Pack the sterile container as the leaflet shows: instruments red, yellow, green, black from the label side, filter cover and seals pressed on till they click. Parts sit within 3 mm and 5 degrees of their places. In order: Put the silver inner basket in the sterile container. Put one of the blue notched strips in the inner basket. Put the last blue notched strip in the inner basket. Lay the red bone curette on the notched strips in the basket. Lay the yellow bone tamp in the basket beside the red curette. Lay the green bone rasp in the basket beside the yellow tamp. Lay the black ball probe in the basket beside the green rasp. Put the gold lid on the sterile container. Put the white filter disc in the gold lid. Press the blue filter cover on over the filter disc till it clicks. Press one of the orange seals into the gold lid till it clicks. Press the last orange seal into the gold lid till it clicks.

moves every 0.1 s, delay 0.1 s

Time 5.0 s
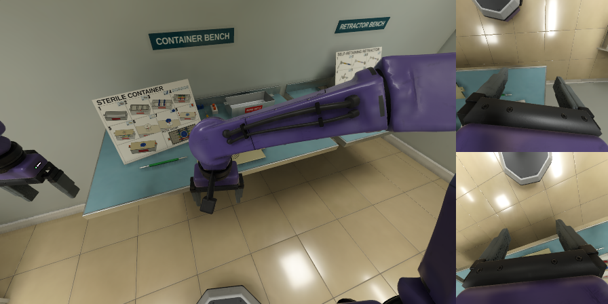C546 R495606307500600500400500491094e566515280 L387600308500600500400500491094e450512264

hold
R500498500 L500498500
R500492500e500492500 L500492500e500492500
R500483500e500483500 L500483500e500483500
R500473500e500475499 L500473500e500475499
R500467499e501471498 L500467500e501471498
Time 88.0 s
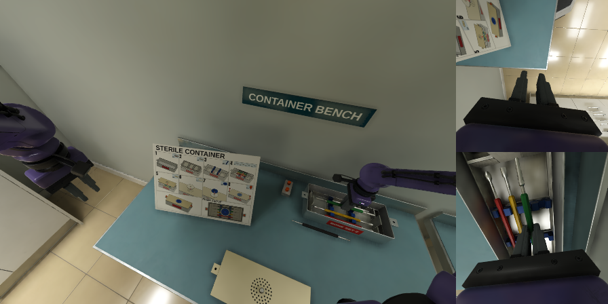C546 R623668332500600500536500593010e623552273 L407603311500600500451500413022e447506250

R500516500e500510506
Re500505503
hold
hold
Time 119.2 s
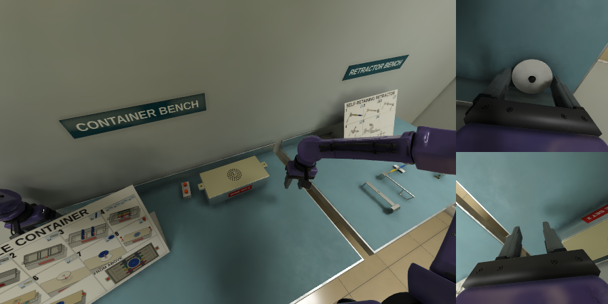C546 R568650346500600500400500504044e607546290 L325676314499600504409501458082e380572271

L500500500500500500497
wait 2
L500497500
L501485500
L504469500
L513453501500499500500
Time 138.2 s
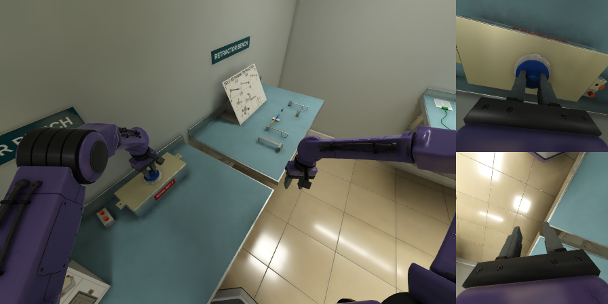C546 R568649346500600500400500504044e607546289 L414656366493600504447500415027e435552298

L500504499
L500508499
L500512500
L500513500
L500514500
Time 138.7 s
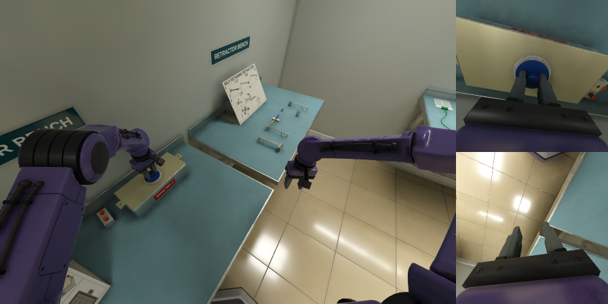C546 R568649346500600500400500504044e607546290 L414658366493600504447500415027e435553299

L500515500
L500516500
hold
L500515500
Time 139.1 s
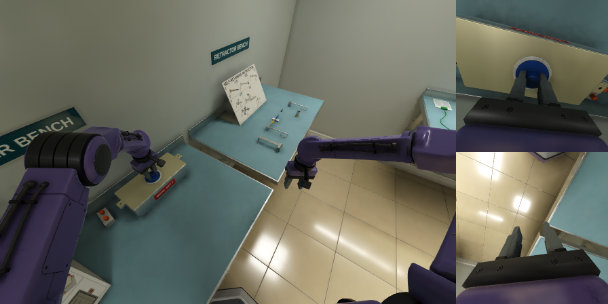C546 R568649347500600501400500504044e607546291 L413659368492600505447500415027e434555301

hold
hold
L500508500
L500501500
L500498500
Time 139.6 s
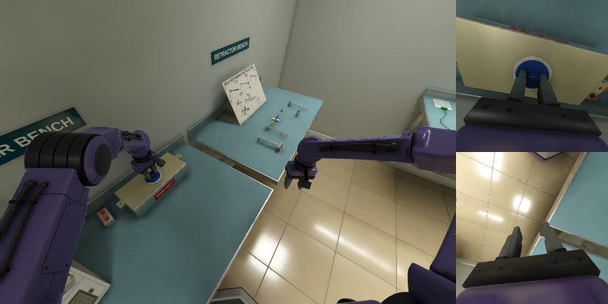C546 R568649346500600500400500504044e607546291 L413659368492600505447500415027e434555300

L500496500
hold
L500496500500500500500
hold
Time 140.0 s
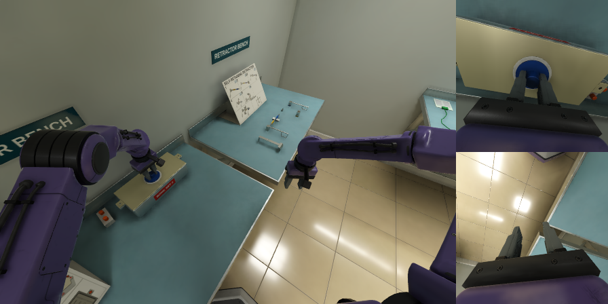C546 R568649346500600500400500504044e607546289 L414658366493600504447500415027e435553299

hold
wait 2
L500501500
L500504500
hold
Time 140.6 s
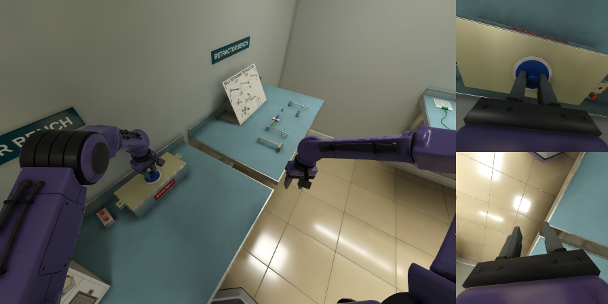C546 R568649346500600500400500504044e607546289 L414658366493600504447500415027e435553299

hold
hold
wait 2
L500501500500500500515
hold
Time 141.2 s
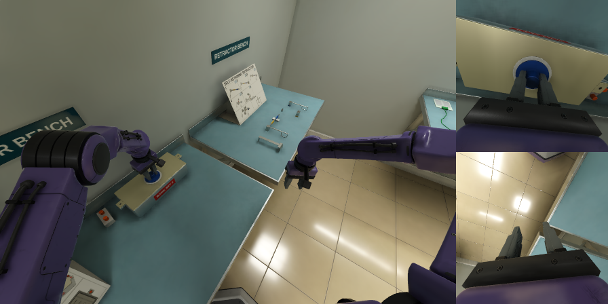C546 R568649346500600500400500504044e607546290 L414659367493600505447500415027e435554299

hold
hold
L500493500
L499480499
L494465497
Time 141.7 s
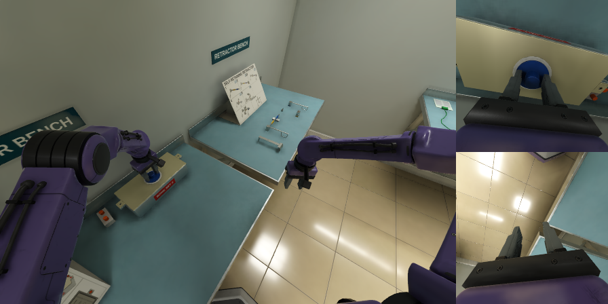C546 R568649346500600500400500504044e607546289 L414659366493600505447500415042e435554299

L484455491
L470454485499500499500
L456462477498500498500
L447473471
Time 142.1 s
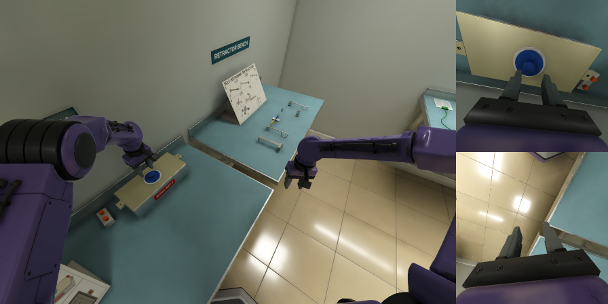C546 R568649346500600500400500504044e607546289 L410647364493600505447500415042e433545295

L443482466498500497500
L446488459
L451492452498500497500
L459495445e477477476
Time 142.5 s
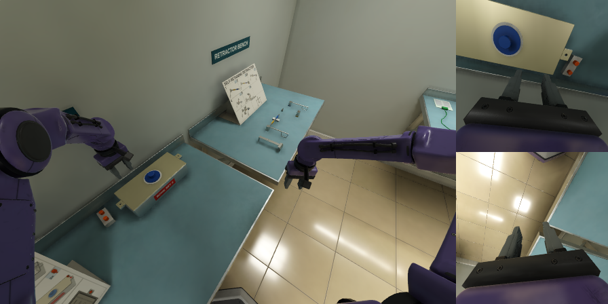C546 R568649346500600500400500504044e607546289 L393640355495600503447500415042e423537289

L466498439498500498500
L473508439498500498500
L479522442498500498500
L485537452498500498500
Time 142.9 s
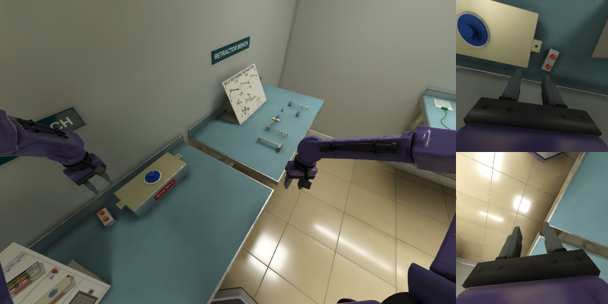C546 R568650346500600500400500504044e607546290 L381639337498600502447500415042e416530281

L489550464
L493554477
L496550487
L498537494
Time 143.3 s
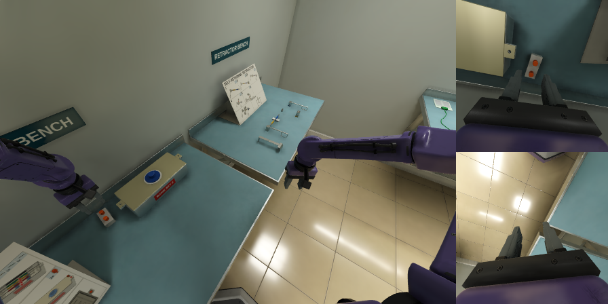C546 R568649346500600500400500504044e607546290 L377652324500600500447500415042e409533280

L500521497
hold
hold
hold
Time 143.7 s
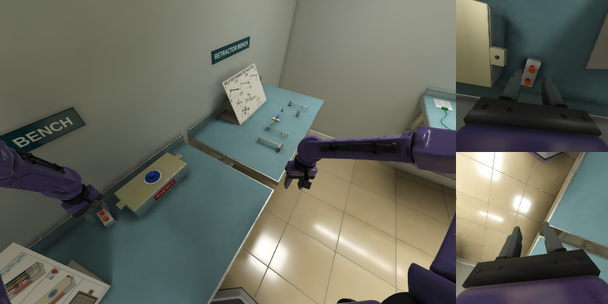C546 R568650346500600500400500504044e607546289 L376662322500600500447500415042e407539283

hold
hold
L500509500500500500486
L500518500
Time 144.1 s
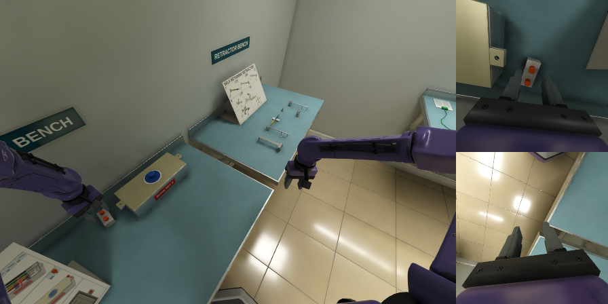C546 R568650346500600500400500504044e607546289 L376662322500600500447500415041e407539283

L500525500500500499500
L500527500
L500523501
L500519500
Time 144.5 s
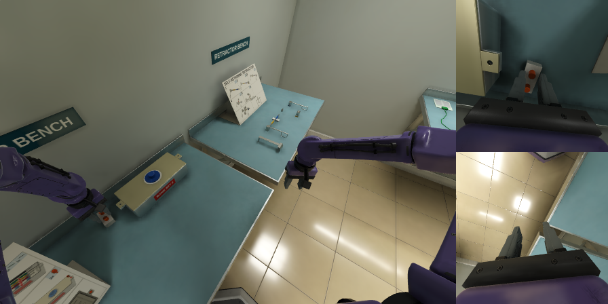C546 R568650346500600500400500504044e607546289 L376669322500600500447500415028e405543285

hold
L501506499
L500502500
hold
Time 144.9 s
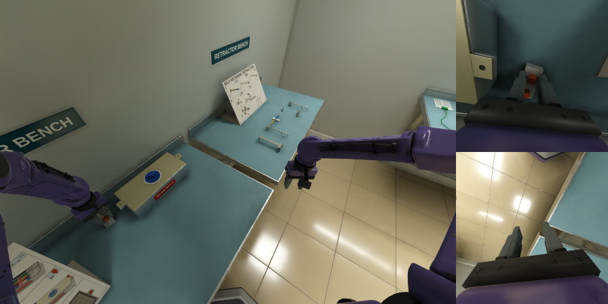C546 R568650346500600500400500504044e607546290 L376673322500600500447500415028e404547286

hold
hold
L500500500500500500472
hold
hold
